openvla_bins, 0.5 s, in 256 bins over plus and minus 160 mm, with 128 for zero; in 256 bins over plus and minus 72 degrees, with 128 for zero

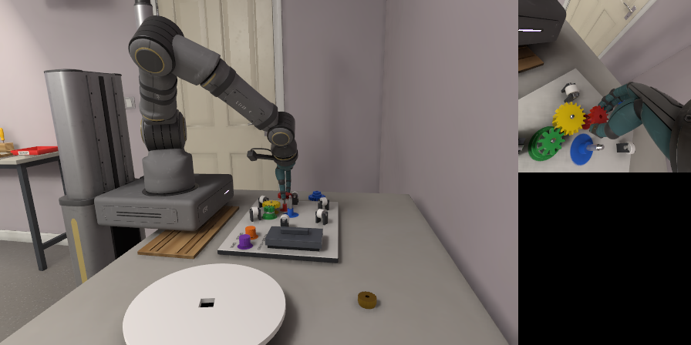R 70 57 893, 5 97 22, 21 -22 95, 30, tips 12 17 105, 20 59 105, 5 61 105. Base. Camera 319, -5 -97 -22

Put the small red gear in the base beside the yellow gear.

127 133 130 128 125 126 50 128 128 128 128 128 128 128 128 128 128 128 128
